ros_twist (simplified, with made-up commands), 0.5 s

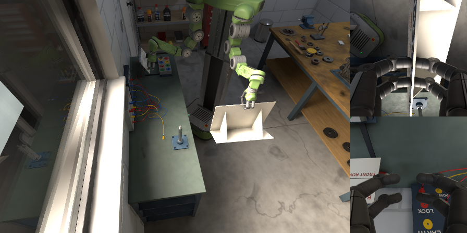R 424 -397 189, 18 -16 -97, 67 74 0, 23, tips 18 -19 131, 18 20 131, -18 19 130, -18 -19 131. L 365 492 263, 0 1 -100, 70 72 1, 0, tips 18 13 129, 18 -2 128, -18 -2 129, -18 13 129. Base. Camera 1354 697 1250, -48 -41 -78, -65 76 -1

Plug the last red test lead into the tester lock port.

right_twist: {linear: {x: 0.000, y: 0.001, z: -0.091}, angular: {x: 0.00, y: 0.00, z: 0.00}}
right_gripper: {position: 0.023}
right_thumb: {thumb_x: 0.000, thumb_y: 0.000, thumb_z: 0.000}
right_index: {index_x: 0.000, index_y: 0.000, index_z: 0.000}
right_middle: {middle_x: 0.000, middle_y: 0.000, middle_z: 0.000}
right_ring: {ring_x: 0.000, ring_y: 0.000, ring_z: 0.000}
left_twist: {linear: {x: 0.000, y: 0.001, z: -0.091}, angular: {x: 0.00, y: 0.00, z: 0.00}}
left_gripper: {position: 0.000}
left_thumb: {thumb_x: 0.000, thumb_y: 0.000, thumb_z: 0.000}
left_index: {index_x: 0.000, index_y: 0.000, index_z: 0.000}
left_middle: {middle_x: 0.000, middle_y: 0.000, middle_z: 0.000}
left_ring: {ring_x: 0.000, ring_y: 0.000, ring_z: 0.000}
cmd_vel: {linear: {x: 0.000, y: 0.000}, angular: {z: 0.000}}
